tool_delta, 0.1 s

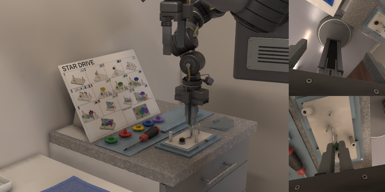R 161 511 1402, 0 100 0, 78 0 -62, 10. L 80 199 1130, 0 100 0, 37 0 93, 110. Camera 593, 0 29 96, 100 0 0

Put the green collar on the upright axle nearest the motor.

R501500509500500500490 L500500500
